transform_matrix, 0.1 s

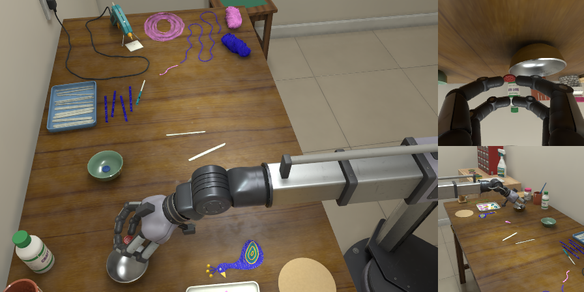R 662 -665 808, 53 -58 -63, 74 68 0, 16, tips 18 -18 130, 18 14 131, -18 8 129, -18 -8 129. Camera 822 -301 1521, -52 -37 -77, -59 81 1
matrix: -0.426 0.737 0.525 0.662 0.459 0.676 -0.576 -0.665 -0.780 -0.005 -0.626 0.808; gripper: 0.016; thumb: 0.018 -0.018 0.130; index: 0.018 0.014 0.131; middle: -0.018 0.008 0.129; ring: -0.018 -0.008 0.129

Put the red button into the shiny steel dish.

matrix: -0.455 0.710 0.537 0.687 0.459 0.704 -0.542 -0.647 -0.763 0.000 -0.647 0.803; gripper: 0.001; thumb: 0.018 -0.015 0.129; index: 0.018 0.010 0.130; middle: -0.018 0.009 0.129; ring: -0.018 -0.009 0.129
